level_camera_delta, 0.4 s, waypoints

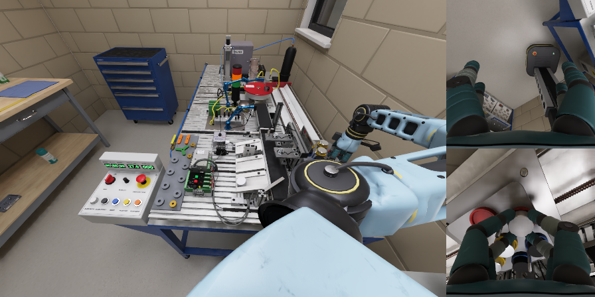R 480 491 416, 0 100 0, -55 0 -84, 15, tips 20 -14 131, 19 17 131, -19 15 130, -19 -14 131. L -445 269 -68, 0 100 0, 70 0 72, 112, tips 19 66 131, 19 -66 131, -19 -66 131, -19 66 131. Base. Head -46 46. Camera 573, 0 72 70, 100 0 0

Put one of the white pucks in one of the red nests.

R500499501500500500507t500496500i500504500m500504500r500496500 L501500501 B500500500
